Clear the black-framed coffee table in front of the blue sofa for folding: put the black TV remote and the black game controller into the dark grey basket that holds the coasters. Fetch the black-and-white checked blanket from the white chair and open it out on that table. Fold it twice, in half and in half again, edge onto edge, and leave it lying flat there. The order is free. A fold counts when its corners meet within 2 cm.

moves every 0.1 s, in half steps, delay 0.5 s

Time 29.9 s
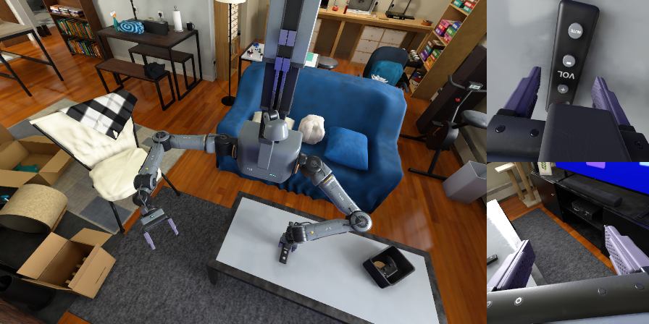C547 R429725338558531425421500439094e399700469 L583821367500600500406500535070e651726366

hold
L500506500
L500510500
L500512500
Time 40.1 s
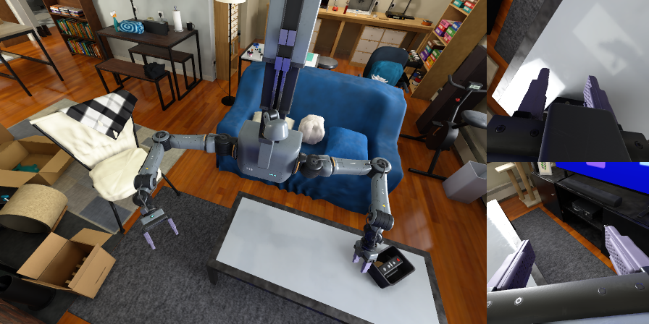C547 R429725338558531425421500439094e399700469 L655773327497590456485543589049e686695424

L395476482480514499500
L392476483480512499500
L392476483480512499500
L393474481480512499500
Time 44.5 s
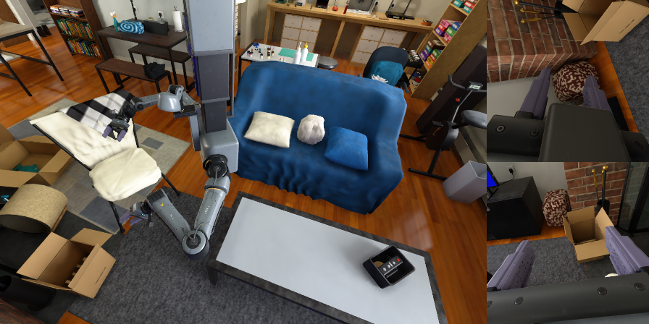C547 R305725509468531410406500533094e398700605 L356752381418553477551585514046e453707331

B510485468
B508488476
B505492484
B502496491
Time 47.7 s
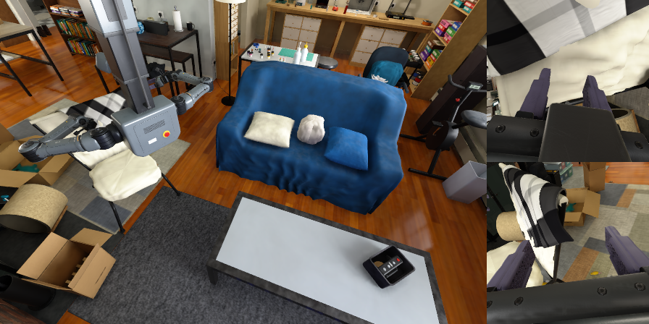C547 R312725666407531482481500598094e442700635 L229752557439553559538585464046e235707449

R493508501501494498487 L508520511507498499500
R490510502501492498500 L512528515509498500500
R488510501501492498500 L516532517512498499500
R488514501501490498500 L518534518512498499500
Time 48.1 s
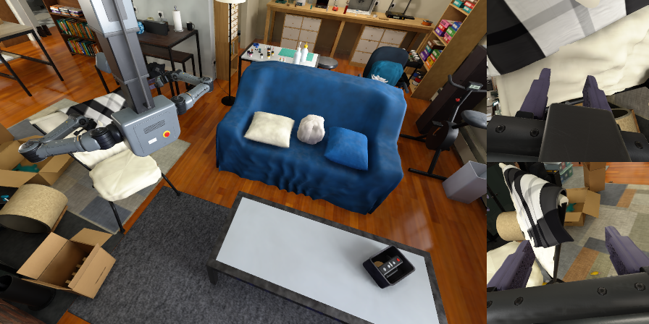C547 R312725666407531482481500598094e442700635 L228752557439553559538585464046e235707449

R487514500501490498490 L518532518512498499500
R488512501501492498500 L516528517512498499500e498500513
R490512502501492498500 L513528514511496501500
R490512502501492498500 L512526515511496501500
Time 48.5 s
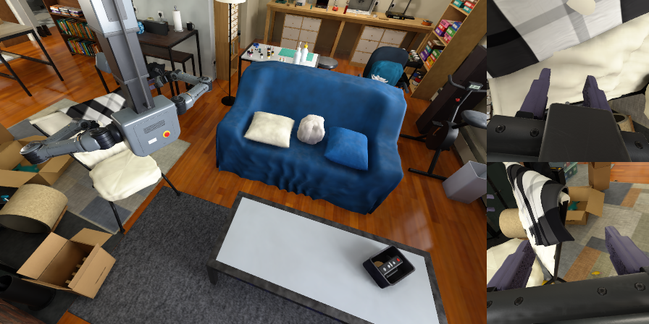C547 R310727667408532477476500597085e439700637 L231758561438549561539587470046e236712447

R488512501501492498500 L512528515512498499500
R490510502501492498493 L511526514513498500500
R488514501501490498500 L513534518513496500500e495526588
R485516503501488498500 L516542522516494499500e506556589
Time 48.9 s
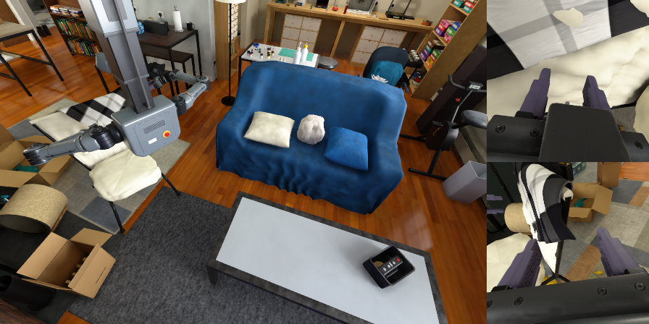C547 R308730667411534471469499595075e434700639 L234765564437544563540589478046e235713450

R483518503502488496500 L519546523516494499500e517574576
R483522503502486496494 L522550527518494500500e529592558
R479526502502482496500 L528564533523494498500e549618541
R474530502502478496494 L534576535528492499500e569638520
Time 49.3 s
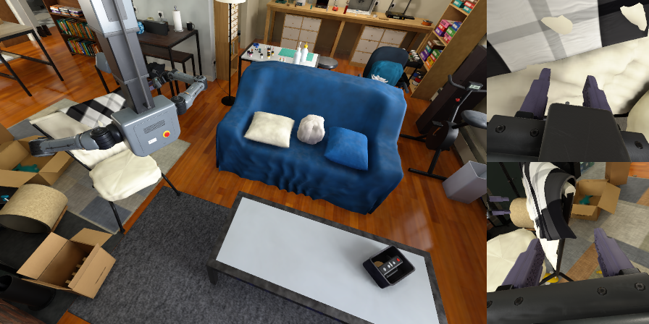C547 R305733667413535465462499592068e428700641 L237772568436539566541590486046e233715466

R472530501503476495500 L535582536530492499500e585636510
R474532502503478495500 L535580536528492499500e588616512
R476528503502482496500 L533570533526492498500e586592513
R480522503502484496500 L525558526521494499500e576570510
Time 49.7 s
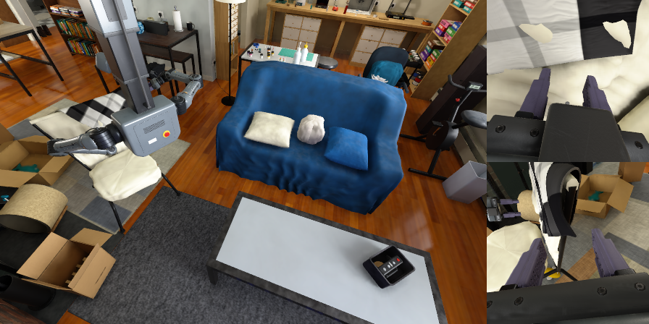C547 R301738668419538455451499587062e418699643 L243784574433530568542591501046e240736479

R486514502502488496500 L518542518514496498500e554546505
R491508500501494498500 L509524509509498500500e532526503
R497504501 L503510504
hold
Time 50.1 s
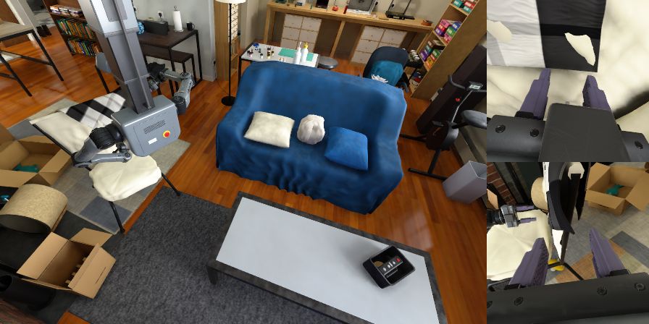C547 R295744668429541443437500578056e400698645 L251801582429516569542588522046e258762482

R500502500
hold
hold
R494504495500500500497 L495502506
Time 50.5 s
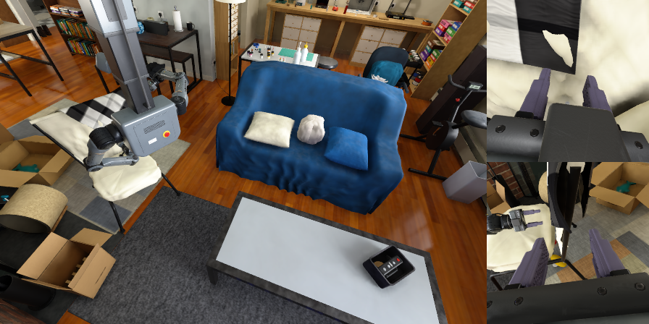C547 R293746669433542439433500574056e392697644 L253808584428511568541586530046e267769483

R484510487500500500495 L487504511e505504496
R470518476 L479506519e509506491
R461524466 L473510522e509506496
R459528466 L470510523e503502504
R461524466 L472508524
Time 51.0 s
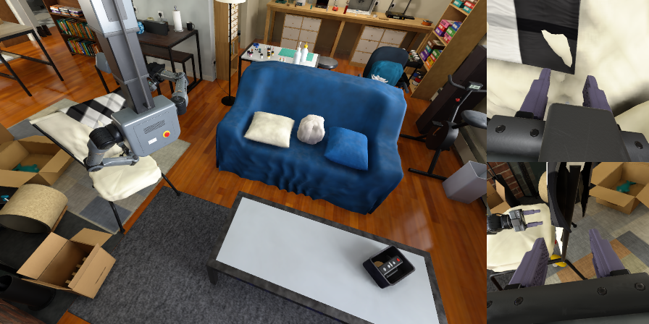C547 R293747668433542439433500574056e392698644 L253808585428511568541586529046e267769483

R465522471 L476504524
R470518476 L484504519
R481514481 L489502512
R489508487 L492502507
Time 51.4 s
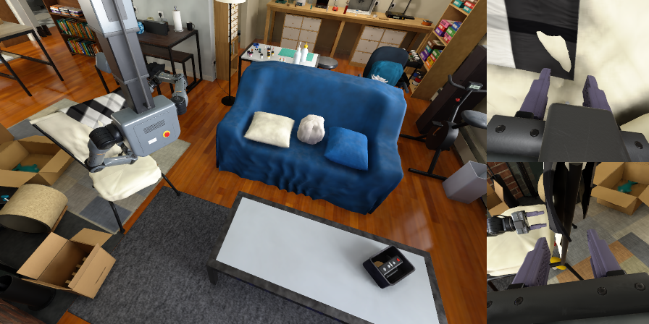C547 R285752662433542439433500574051e389701644 L247810589428511568541586529046e269770483

R494502495
L496500503
hold
hold
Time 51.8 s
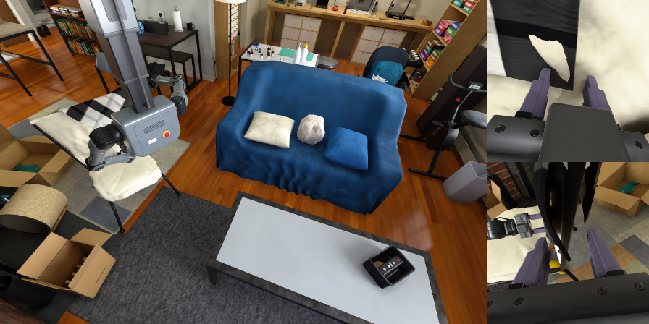C547 R278756656433542439433500574051e386704643 L243811594428511568541586530046e269769486

L491490500
L488480496
L485478494
L489482495
L495480488500500500497
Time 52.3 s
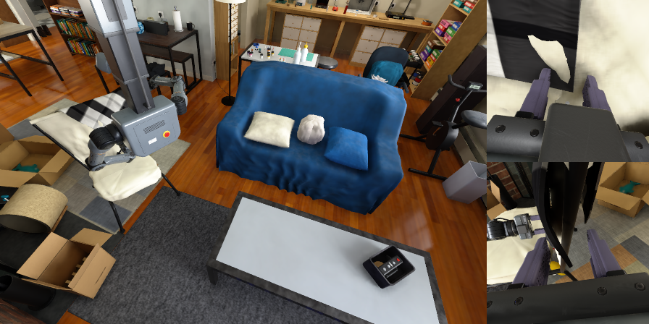C547 R278757655433542439433500574051e385704643 L243811594428511568541586530046e269769486

L502480483500500500496
L502474479
L498474479
L495482488
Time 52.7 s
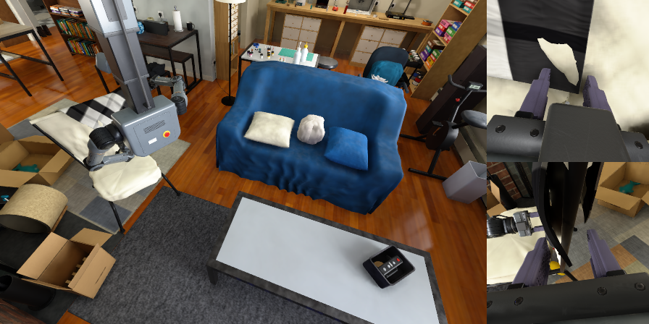C547 R278757655433542439433500574051e385704643 L241808593428512568542586529046e266768483

L494490499500500500503
L492496507
L491500509e495494509
L495502506
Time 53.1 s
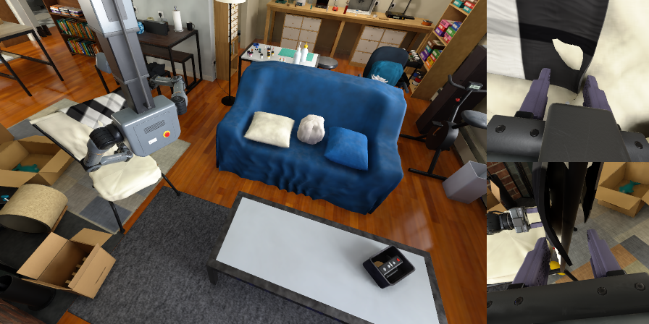C547 R278757655433542439433500574051e385704643 L241803589428512568542586529042e263766479

hold
hold
R500500500500500500460 L499500502500500500460
R500500500500500500460 L499500502500500500460
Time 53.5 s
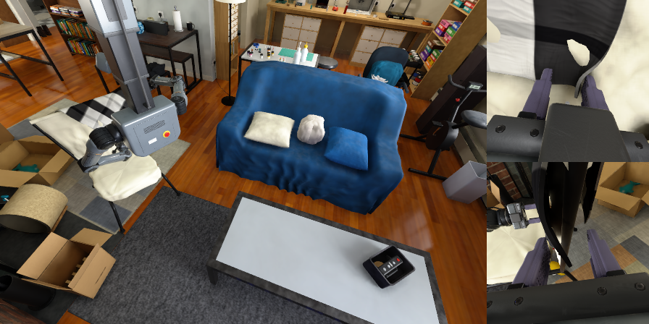C547 R278757655433542439433500574051e385704643 L239801589428512568542586529045e262765480

R500500500500500500460 L499500502500500500460
hold
L499500502500500500460
R500500500500500500460
R500500500500500500471
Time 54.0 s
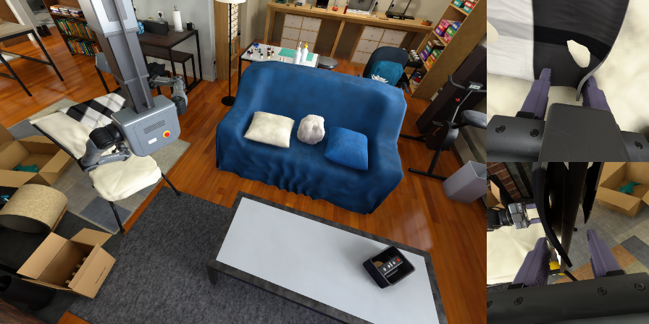C547 R278757655433542439433500574051e385704643 L239801590428512568542586529045e261765480

hold
hold
hold
hold
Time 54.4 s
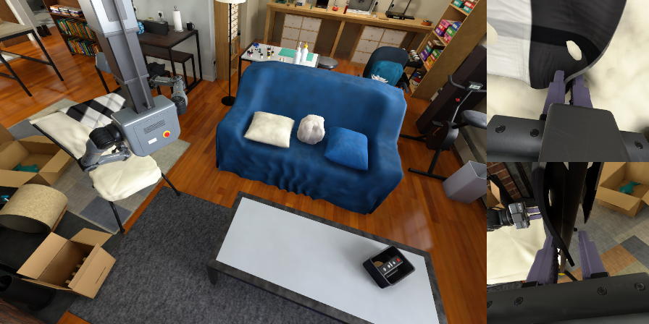C547 R278757655433542439433500574015e385704643 L239801590428512568542586529003e261765480

hold
R504498497 L504494497
R506494492 L505488494
R513488489 L511482488499502502500
R517484484497502501500 L514474485
R523478485494504499500 L514462485495506504500
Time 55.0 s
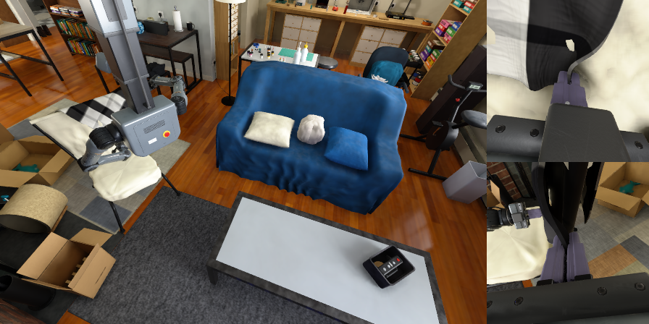C547 R278757655433542439433500574007e385704643 L239801590428512568542586529003e261765480

R527474487489508499500 L513454489490512506500
R526470493485512499500 L505448496486520511500e455456470
R527470496480514499500 L502444501484524514500e448442466
R528470499478516500500 L500442504481526515500
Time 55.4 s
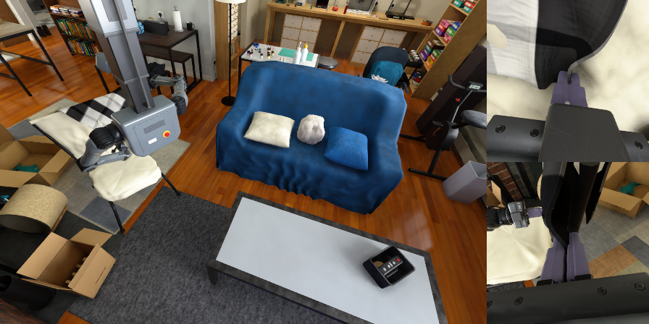C547 R280754653432542439433500575007e391703644 L241797587429512569541586528003e260764477

R529468501478518500500 L501442507481528515500
R530468502477518497500 L502444505481528515500
R528468503477518497500 L500442504479528514500
R528470503478516500500 L500442504479528514500
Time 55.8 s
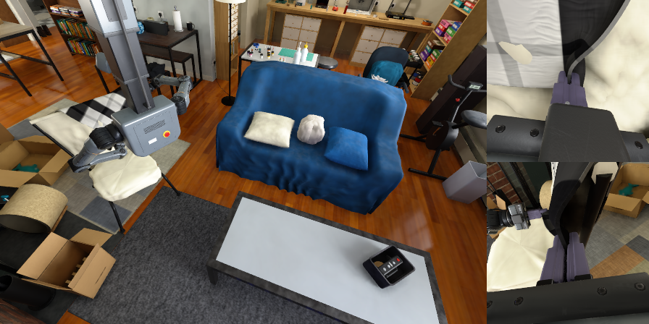C547 R286748651428536441440509579007e403705645 L243785586437514577537592514003e251755471

R528468503478516500500 L500442504479528514500
R528466503476518499500 L501442503481528515500e474422467
R525462504476518499500 L499436502482526513500
R520452506476520499500 L496428503483522507500
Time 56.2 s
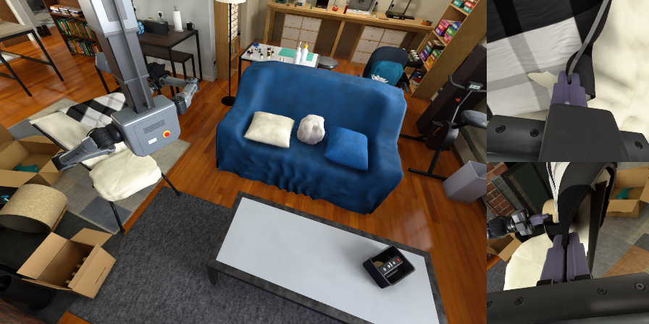C547 R293741651420527446452525584007e416708643 L243773587452520586527596493003e242740462

R513442505476520499500 L491418504485518503500
R508434506474520498500 L488410505487512503500
R503428508473522500500 L487402503488510501500
R503426508473522500500 L487398503489510499500e491434504
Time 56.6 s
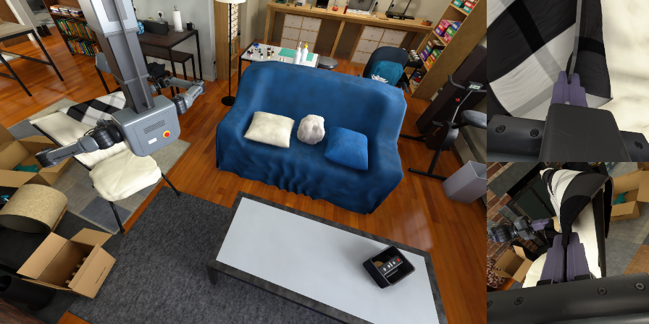C547 R299733652414519453463540584007e427710641 L243759588468528591513596475003e236724454

R503426508471522499500 L485398503490508497500
R501426507471522499500 L484398505492508498500
R503424508471522499500 L487400504492508498500
R503424508472522497500 L487398504489508499500
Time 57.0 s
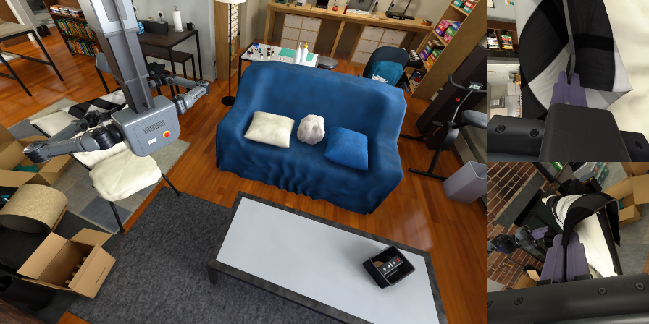C547 R300719653407512465478557579007e435709638 L241739589477535591508594466003e234710452

R501424507474522498500 L486396502491506500500e500444522
R495422504473522500500 L485396499e503446517
R493418501471522499500 L483396494500498500500e504452513
R486412497472522497500 L481396488504490502500e506456510
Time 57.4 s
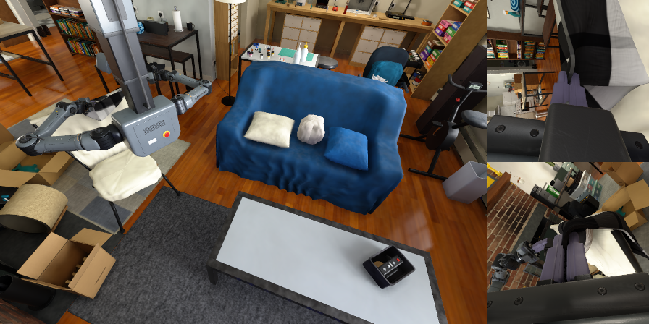C547 R301702655402507479491573568007e439706636 L238715589483541590508591460003e233698454

R482406495474522498500 L481394484509484505500e509456505
R479404494473522500500 L482392482511482505500
R478404491471522499500e445464519 L481390479512482504500
R478406491472522497500e437450517 L482392477513480505500
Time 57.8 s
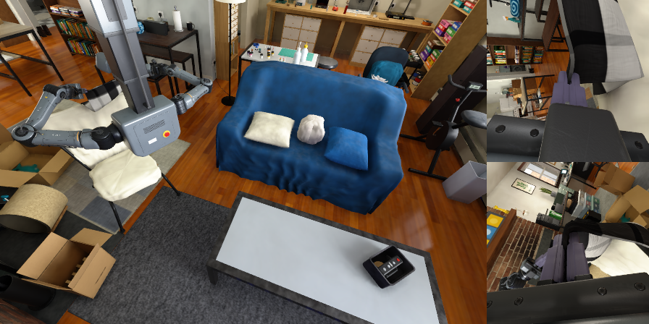C547 R300685655400506494502586551007e439702636 L234692589485544588507590456003e234686459

R478404491472524497500 L482392477513480505500
R478404491472524497500 L482392477513480505500
R478408491474522498500 L483396480513480505500
R481416493476520499500 L485404481512482504500
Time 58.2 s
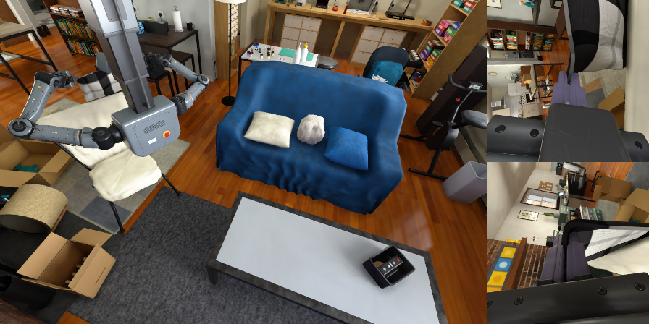C547 R295661653401508511511595528007e429696641 L230665585471536589510593466003e236677460

R484430492480518499500 L487418482509486505500
R489450495485514499500 L491442486507490504500
R492470498491508500500 L493466492505492503500
R497488501496504500500 L497484496
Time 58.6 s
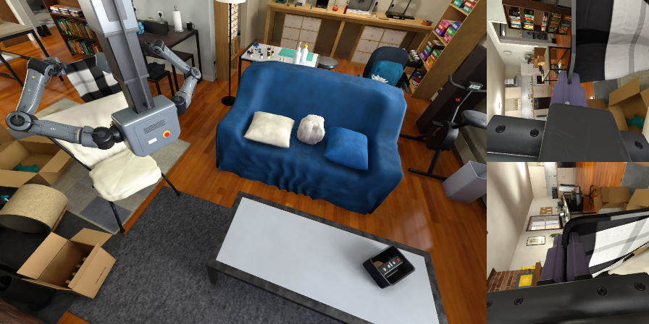C547 R290642651404513524516598508007e412682642 L227644580458527587511596475003e239667463

Le504494493
hold
hold
hold
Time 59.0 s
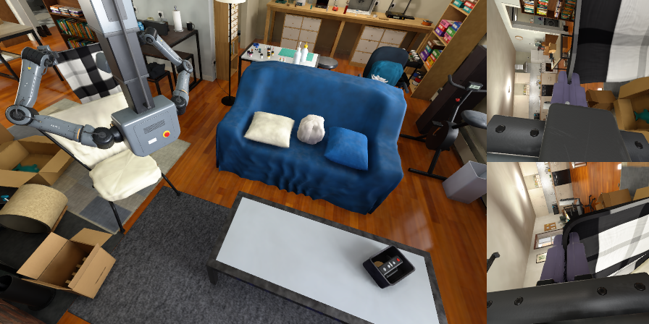C547 R287630650407517531516598495007e401672640 L224630578450521584510598481003e241661465

B496500503
B487499510
B476497518
R503504499 B466496525
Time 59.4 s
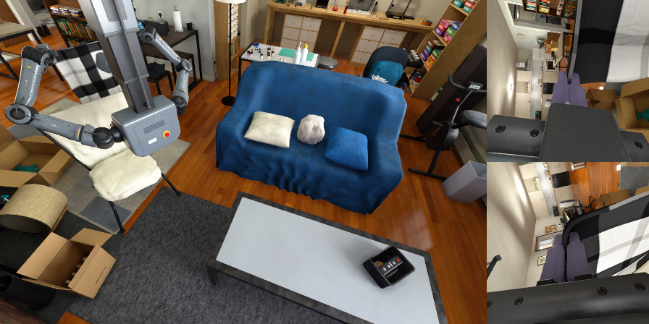C547 R287630650407518532516598494007e401671640 L224630577450521584510598482003e242660465

B458495531
B451494537
B444493542
B439492546
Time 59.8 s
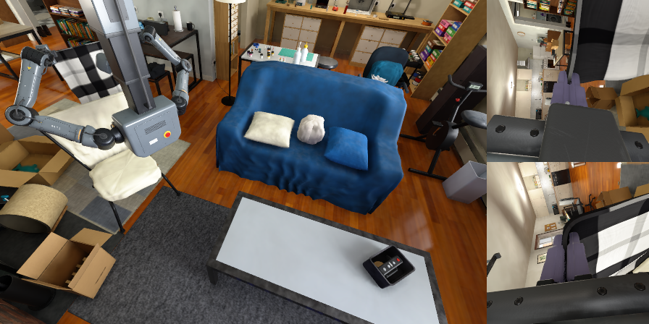C547 R287630644406517529517598494007e401671637 L226630570447521582511598482003e248660458

B437492548
B436491549
B436491548
B438492547
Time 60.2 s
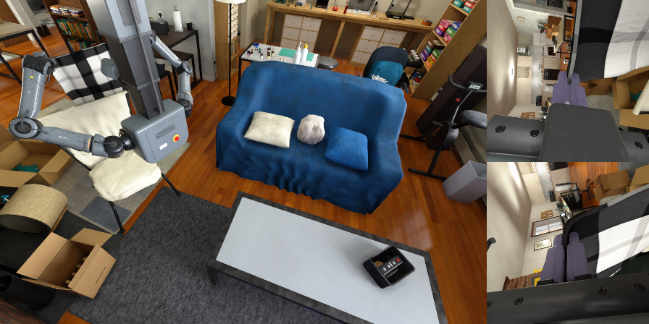C547 R290630622403517518517598496007e404671628 L238630541438521576513598483003e272660432

B442493544
B447493540
B454494535
B462495529
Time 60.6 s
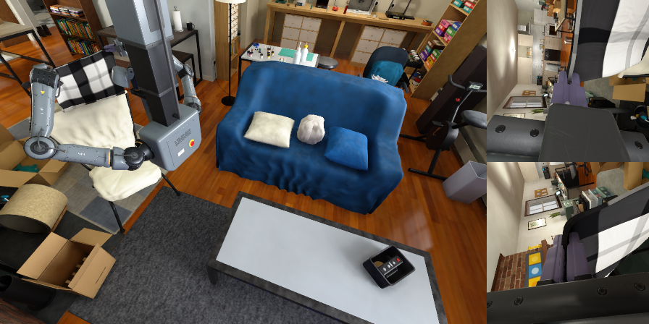C547 R298630593402517504517598499007e410671616 L259630505428521566515598485003e308660402

B471497522
B481498515
B491499507
B498500502
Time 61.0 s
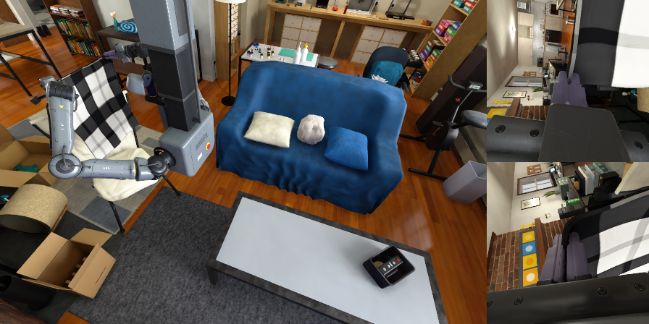C547 R308630569402518491518598501007e416671606 L280630478420521556517598487003e342660382

B501500503
B501500508
B500500512
B499500515
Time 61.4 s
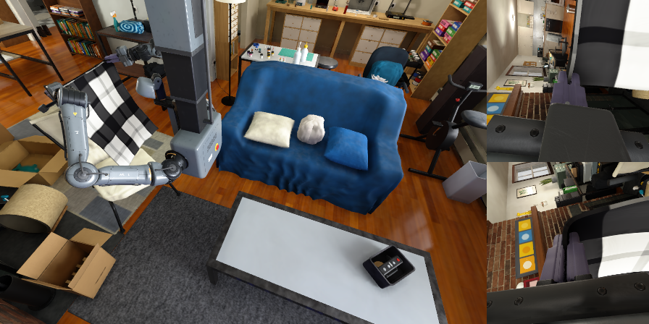C547 R312630561403518486518598502007e418671603 L289630468417521552518598488003e356660375

B499500519
B499500523
B500500527
B500500530
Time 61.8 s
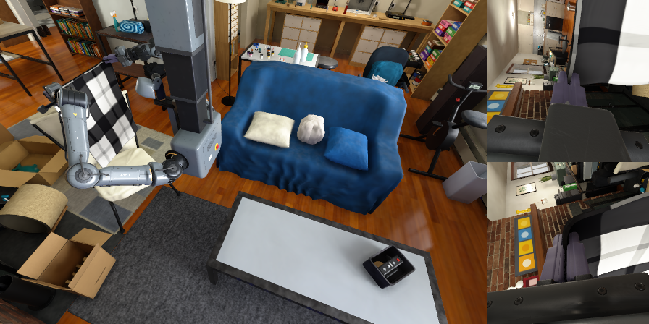C547 R310630558403518484517598502007e415671602 L289630464416521550518598489003e358660373

B500500533
B500500537
B500500540
B500500543
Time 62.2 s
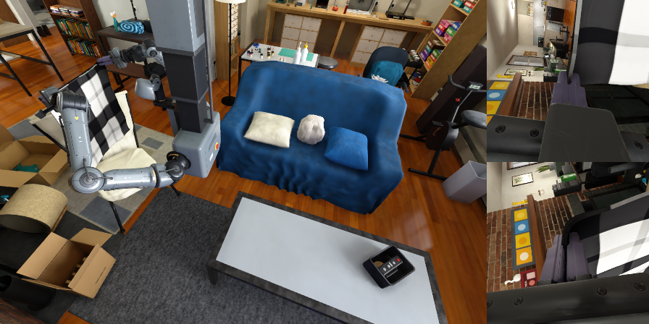C547 R304630548404518477517598503007e406671600 L290630453413521544519598490003e365660367

B500500547
B500500550
B500500553
B500500555
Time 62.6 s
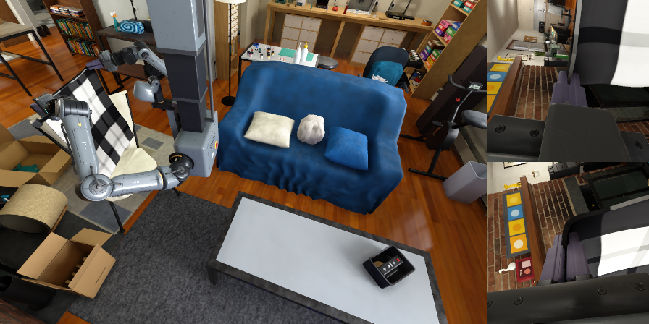C547 R296630531407518467517598505007e392671594 L293630436408521534519598492003e377660358

B500500558
B500500561
B500500564
B500500566
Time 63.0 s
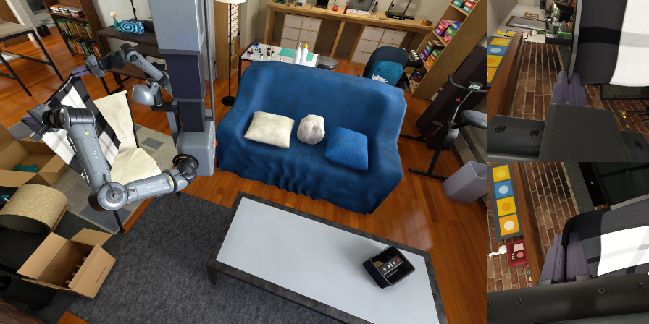C547 R289630508414518453516598508007e373671584 L300630412404521520520598495003e395660349

B500500568
B500500570
B500500573
B500500575
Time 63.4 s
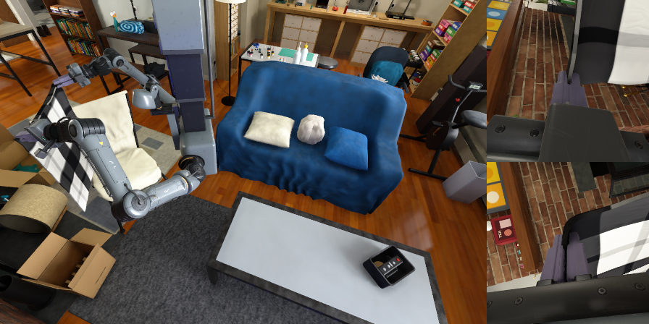C547 R285630477424518437514598511007e353671568 L314630386402521501521598499003e419660341

B500500576
B500500578
B500500579
B500500581
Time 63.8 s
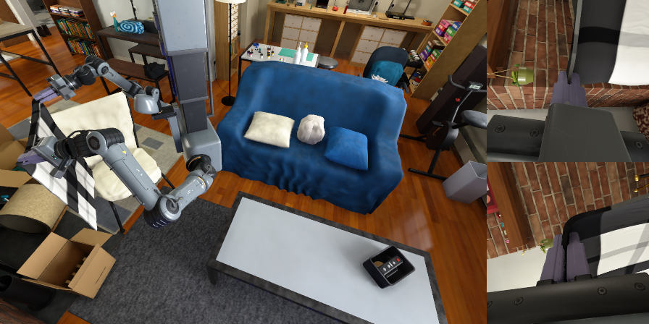C547 R287630441440518422511598513007e334671546 L335630359404521480521598504003e448660338

B500500582
B500500583
B500500583
B500500584
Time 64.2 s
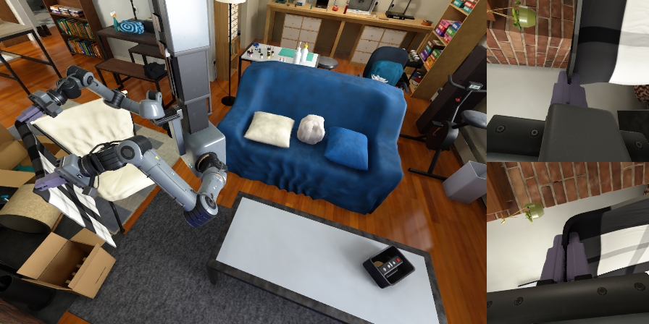C547 R299630404460518410508598516007e319671516 L366630335412521457519598509003e480660343

B500500585
B500500585
B500500585
B500500586
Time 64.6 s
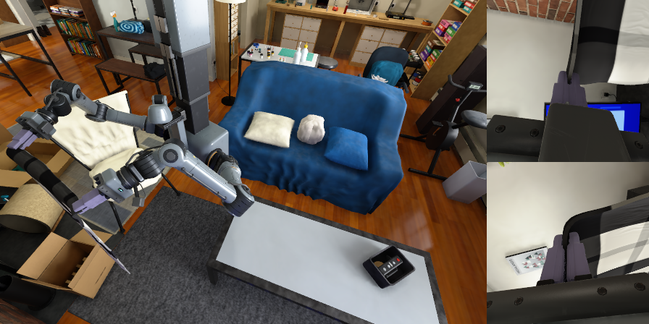C547 R324630364488518402503598517007e312671482 L408630317428521434516598514003e512660355

B500500585
B500500585
B500500585
B500500584
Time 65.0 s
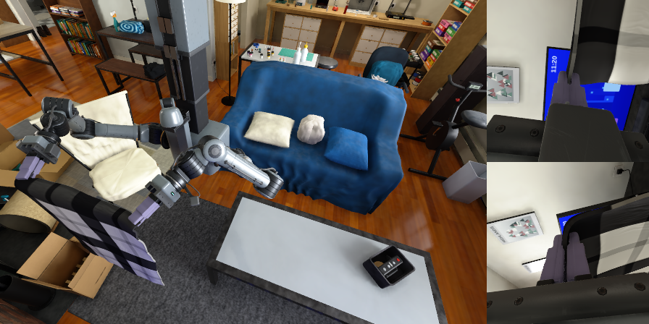C547 R352630338511518402499598518007e314671446 L445630313445521419512598517003e540660377

B500500583
B500500582
B500500581
B500500580
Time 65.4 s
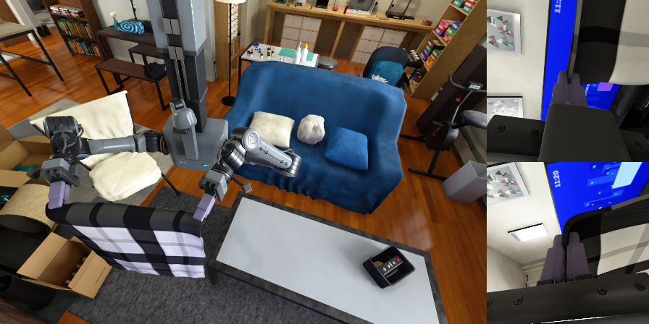C547 R391630318536518409494598517007e325671411 L487630318469521407507598520003e561660404

B500500578
B500500576
L500500500499500502500 B500500575
B500500573
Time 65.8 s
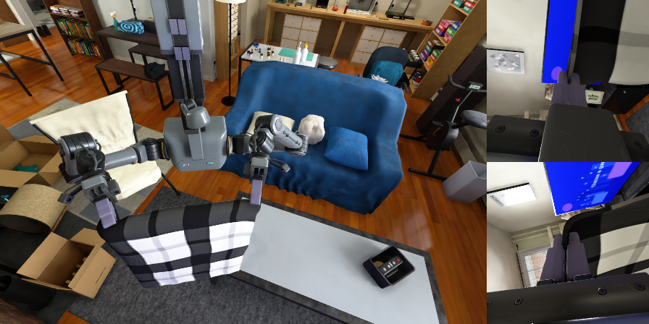C547 R432630309559518421490598515007e344671382 L524630333493521402502598521003e574660436

B500500571
B500500569
B500500567
B500500565
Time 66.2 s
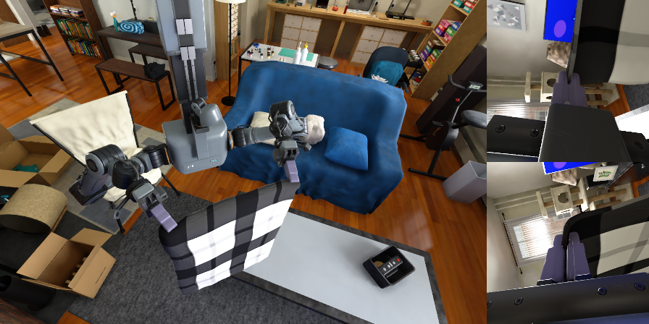C547 R471630310576518437487598512007e368671360 L555630355517521404497598520003e579661467

B500500562
B500500559
B500500556
B500500553
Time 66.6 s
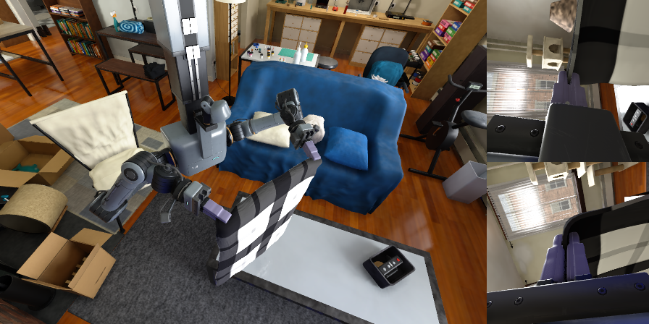C547 R509630320589518457485598508007e394671346 L580630385539520410492598519003e577661496

B500500551
B500500548
B500500545
R498500499 B500500541
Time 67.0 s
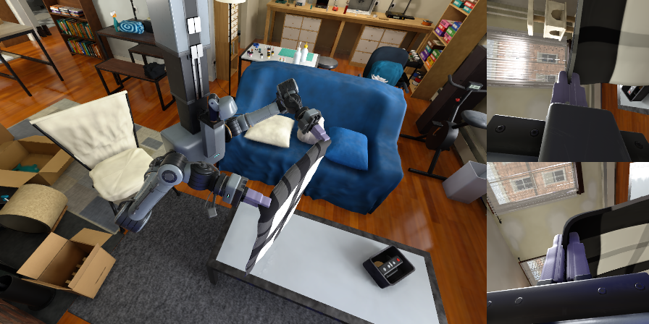C547 R532630332594518472483598506007e418671338 L592630407553520418489598517003e570661520

B500500537
B500500534
B500500531
B500500528
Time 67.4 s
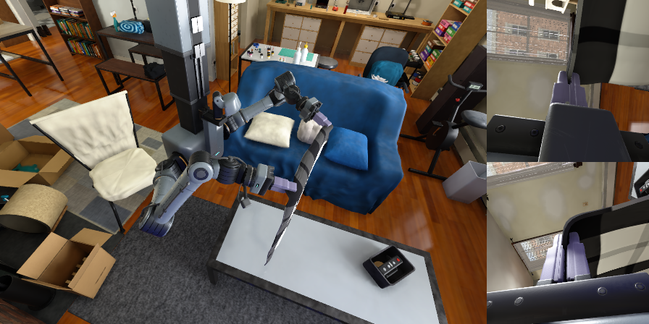C547 R552630347598518487483598503007e438671335 L600630430565520427486598515003e561661538

B500500524
B500500520
B500500517
B500500513
